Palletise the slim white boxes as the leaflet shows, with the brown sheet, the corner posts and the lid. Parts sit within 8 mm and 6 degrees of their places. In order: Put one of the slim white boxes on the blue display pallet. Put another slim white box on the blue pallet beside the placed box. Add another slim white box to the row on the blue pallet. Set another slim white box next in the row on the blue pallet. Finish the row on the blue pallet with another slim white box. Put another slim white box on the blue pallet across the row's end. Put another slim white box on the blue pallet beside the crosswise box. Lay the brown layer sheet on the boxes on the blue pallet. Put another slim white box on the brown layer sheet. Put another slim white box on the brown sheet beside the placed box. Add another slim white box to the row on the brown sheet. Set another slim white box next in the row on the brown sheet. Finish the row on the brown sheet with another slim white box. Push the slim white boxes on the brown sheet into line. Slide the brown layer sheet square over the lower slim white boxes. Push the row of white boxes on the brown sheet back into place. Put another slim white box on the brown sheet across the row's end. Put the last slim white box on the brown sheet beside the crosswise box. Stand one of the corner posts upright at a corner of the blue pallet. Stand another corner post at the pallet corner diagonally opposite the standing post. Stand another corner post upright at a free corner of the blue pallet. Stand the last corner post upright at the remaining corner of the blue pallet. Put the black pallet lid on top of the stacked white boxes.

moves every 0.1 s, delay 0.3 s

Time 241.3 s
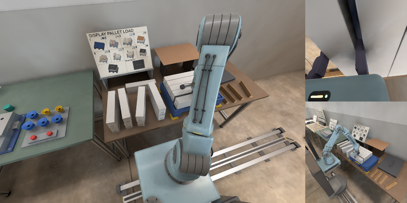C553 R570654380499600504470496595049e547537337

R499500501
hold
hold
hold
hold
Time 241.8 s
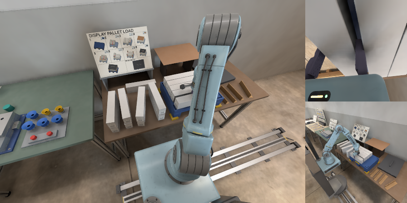C553 R570654380499600504470496595060e547537337

hold
R500488500
R501477499
R503479492
R505488484499500500500
R509494472498500500500
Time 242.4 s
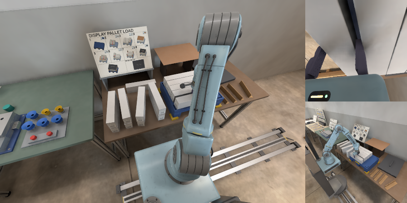C553 R570650380499600504470496595060e546536336

R511498465498500500500
R510505470498500499500
R505512482
R501518494
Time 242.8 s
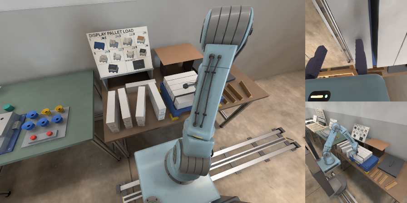C553 R573645371499600503470497595060e547531329

R500520502
R498514509
R496505512
R497500508
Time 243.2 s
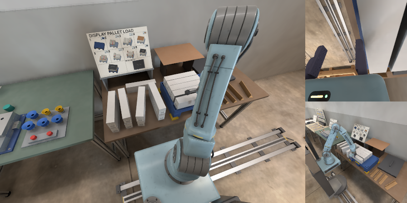C553 R575651365500600501470499595060e549531328

hold
R500500500
hold
R500499500
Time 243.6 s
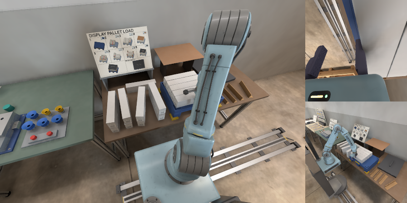C553 R574654368500600501470499595060e549534332

R501494498
R501487496
R499475497500499500500
R494466500500497500500
R482470503500489500500
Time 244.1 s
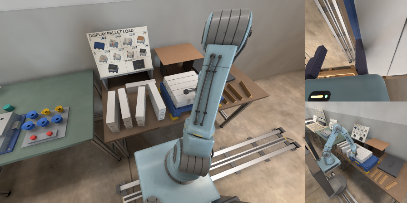C553 R574652368500600501470499595060e549533331

R468481506500480500500
R453494510499471500500
R444502511500466500505
R440505512500464500500
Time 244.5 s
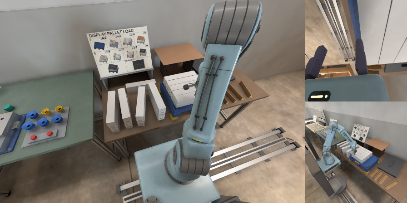C553 R571640368500600502463499593060e544527323

R439505511500463500500
R439505512500463500500
R439505512500463501500
R440505511500463501500
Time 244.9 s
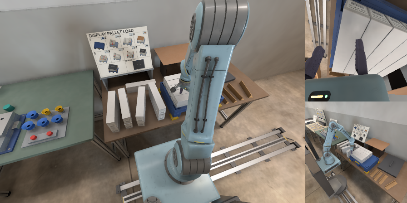C553 R544640372500600501420500559065e537526321

R440506511500463500500
R445506511500467500500
R454506509500472500500
R469508506500481500500
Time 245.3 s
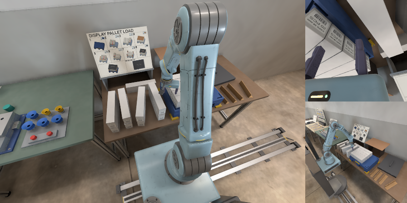C553 R518642377500600501400499506065e528528325

R484509503500491500500
R494506501500496501500
hold
hold
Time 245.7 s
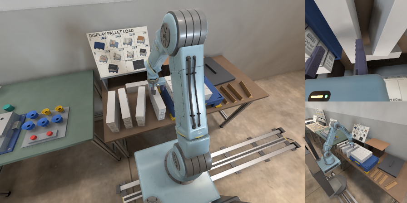C553 R501645380500600501404500471065e521533330

hold
R501515501
R501529501
R501534501
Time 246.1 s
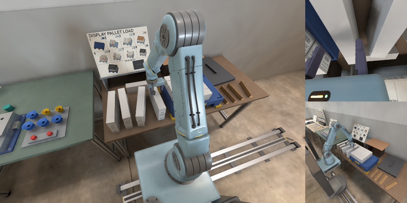C553 R500646380499600501405500469065e521534331

R501527500500500500492
R503517500
R503507502501501500478
R504501501
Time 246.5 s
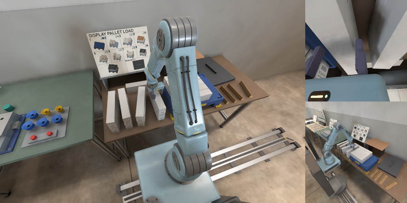C553 R500657381499600500405499469065e519539337

R503500501500500500500
hold
hold
hold
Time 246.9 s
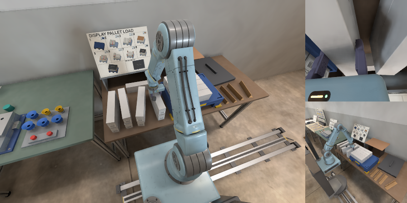C553 R501660381499600501405500469049e518541340

R500486500500500500490
R500471500
R501454500
R504445502
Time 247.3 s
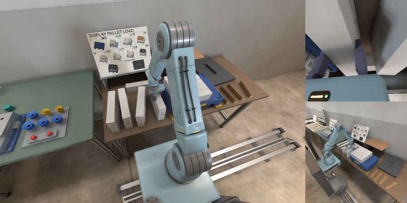C553 R502660381499600501405499469049e519541340

R515447504
R527457508
R541472513
R553482517
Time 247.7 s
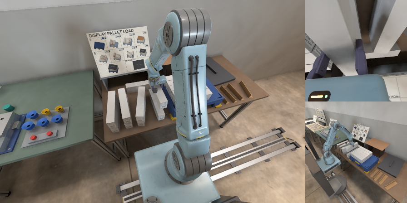C553 R503639382499600501405500469048e523532330

R559488518
R560490519
R561490519
R562490519500501500500
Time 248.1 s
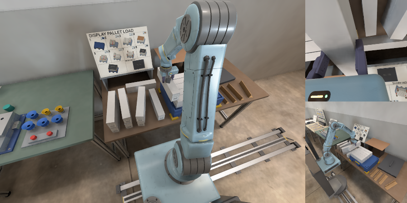C553 R523628388499600501405499469048e532528324

R562490519
R561490519
R562490519
R561490519e530514512
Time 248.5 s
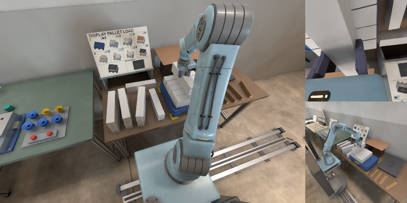C553 R549624396499600501405499470048e543529327

R561491519
R558492518
R550500515
R539512512
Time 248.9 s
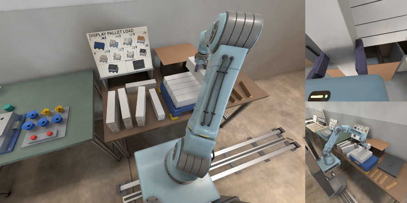C553 R576619405499600501405499470048e556535332

R527527509
R515538505
R505544502
R501545500
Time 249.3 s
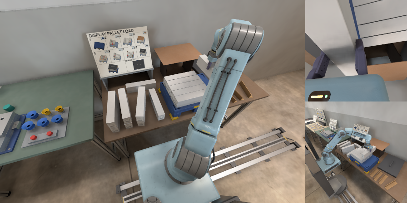C553 R596622411499600501405499470048e567543339

R500537500
R500527500500501500500
R500514500
hold
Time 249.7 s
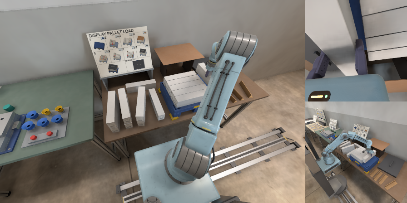C553 R599640412499600501405499470048e571551344

hold
hold
R498510500
R497519500
R497519500
